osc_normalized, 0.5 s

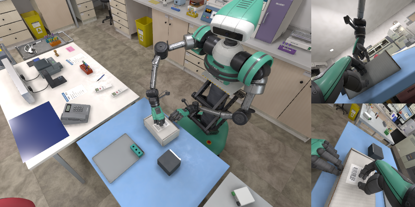R 545 -23 91, 0 -6 -100, 20 98 -6, 11, tips 15 33 124, 24 59 125, 7 60 125, -10 40 66, -22 39 60. L 453 -14 46, 85 0 -53, -53 -1 -85, 18, tips 15 -30 124, 23 -63 125, 7 -63 125, -10 -41 66, -21 -39 60. Base. Camera 949 535 1070, -36 -55 -75, -82 57 -2

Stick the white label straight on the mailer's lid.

[-0.184, -0.005, 0.019, 0.000, 0.000, 0.000, 0.71, 0.000, 0.000, 0.000, -0.002, 0.007, -0.002, 0.000, 0.000, 0.000, 0.000, 0.000, 0.000, 0.000, 0.000, 0.000, 0.000, 0.000, 0.000, 0.000, 0.000, 0.000, 0.55, 0.000, 0.000, 0.000, 0.000, 0.000, 0.000, 0.000, 0.000, 0.000, 0.000, 0.000, 0.000, 0.000, 0.000, 0.000, 0.000, 0.000, 0.000]
